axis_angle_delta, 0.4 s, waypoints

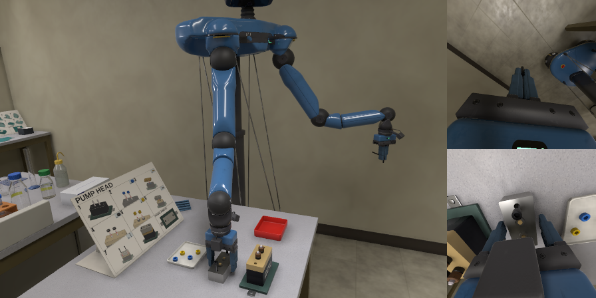R 391 -553 28, 0 0 -100, -92 -39 0, 71. L 520 480 177, 0 0 -100, -55 -84 0, 5. Base. Camera 1031 -1117 659, -71 66 -26, 69 73 -4

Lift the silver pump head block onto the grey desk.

right position: 0.0 0.0 0.9
left position: 0.0 0.0 0.0; gripper: 0.0
base: 0.0 0.0 0.0
